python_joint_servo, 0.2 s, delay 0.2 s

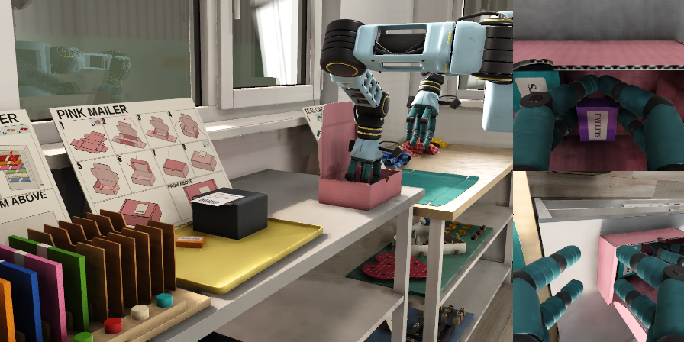R joints 43 89 -48 135 102 -68 -50, 346 -222 145, 4 42 -91, -4 91 41, 31, tips 19 -23 131, 19 24 132, -19 23 131, -19 -23 131. L joints 94 11 -115 98 85 -66 -4, 415 -11 34, 8 0 -100, 3 100 0, 0, tips 18 6 130, 19 -7 131, -19 -27 131, -19 26 131. Torso joints 643. Base. Camera -120 1266 344, 55 -81 -19, -83 -56 0
right.servo_j([0.745, 1.547, -0.832, 2.351, 1.782, -1.193, -0.867])
right.gripper.move(0.031)
right.move_thumb(0.019, -0.023, 0.131)
right.move_index(0.019, 0.024, 0.132)
right.move_middle(-0.019, 0.023, 0.131)
right.move_ring(-0.019, -0.023, 0.131)
left.servo_j([1.640, 0.199, -1.999, 1.706, 1.492, -1.145, -0.070])
left.gripper.move(0.000)
left.move_thumb(0.018, 0.006, 0.130)
left.move_index(0.019, -0.007, 0.131)
left.move_middle(-0.019, -0.027, 0.131)
left.move_ring(-0.019, 0.026, 0.131)
torso.move(0.643)
base.move(0.000, 0.000, 0.000)

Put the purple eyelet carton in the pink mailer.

right.servo_j([0.743, 1.546, -0.833, 2.350, 1.780, -1.192, -0.868])
right.move_thumb(0.019, -0.024, 0.131)
right.move_index(0.019, 0.024, 0.131)
right.move_ring(-0.019, -0.023, 0.130)
left.servo_j([1.606, 0.189, -2.015, 1.685, 1.459, -1.124, -0.064])
left.move_thumb(0.018, 0.004, 0.130)
left.move_index(0.019, -0.004, 0.129)
left.move_middle(-0.019, -0.022, 0.130)
left.move_ring(-0.019, 0.021, 0.130)
